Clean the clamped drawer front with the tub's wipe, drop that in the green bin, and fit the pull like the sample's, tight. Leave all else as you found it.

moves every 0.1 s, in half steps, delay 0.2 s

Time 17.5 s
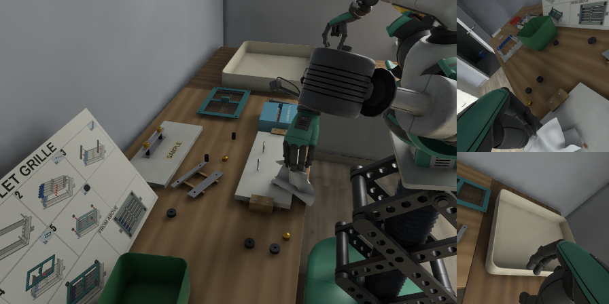C535 R604603585500600500426500568034t515522624i524572625m507571625r490540566l478539560e699560530 L540632423500600500542500591000t512448621i522454624m503448628r488453622l473451609e540551370

L488550500e487586489
L487552501
L490540503
L497530502
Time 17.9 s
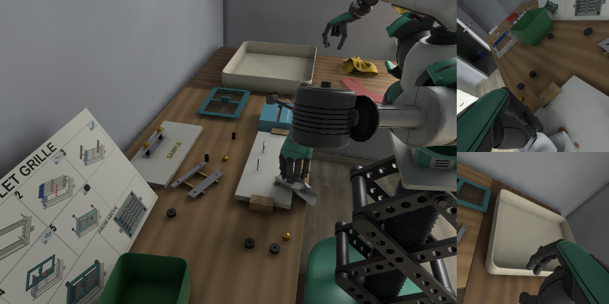C535 R604603585500600500426500568034t515522624i524572625m507571625r490540566l478539560e699560530 L538642423501600500542500591000t512448621i522454624m503448628r488453622l473451609e537565369

L498524501
L500520500
hold
hold
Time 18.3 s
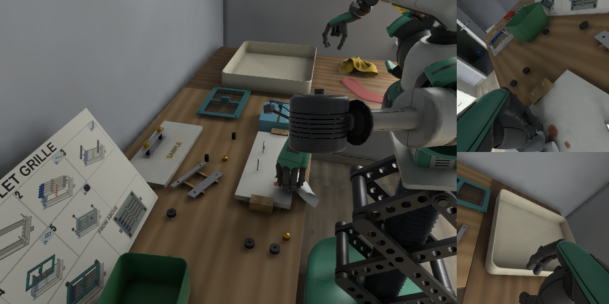C535 R604603585500600500426500568034t515522624i524572625m507571625r490540566l478539560e699560530 L538649424500600500543500590000t512448621i522454624m503448628r488453622l473451609e537569371

hold
hold
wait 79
L506508529e496554516
L512508563e493592539
